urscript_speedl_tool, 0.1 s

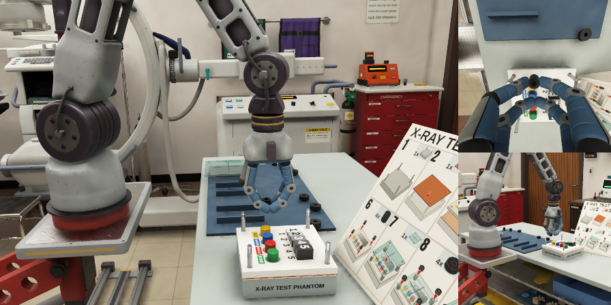R 69 289 676, 1 100 1, 100 -1 5, 11, tips 19 -14 146, 18 13 146, -18 6 144, -18 -5 143. Base. Camera 405, -1 26 97, 100 3 0

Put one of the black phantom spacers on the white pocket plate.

speedl(in_tool([-0.259, -0.092, -0.039, 0.00, 0.00, 0.00]), a=5)
rq_move(255)
set_thumb([0.000, 0.000, 0.000])
set_index([0.000, 0.000, 0.000])
set_middle([0.000, 0.000, 0.000])
set_ring([0.000, 0.000, 0.000])
set_base([0.000, 0.000, 0.00])
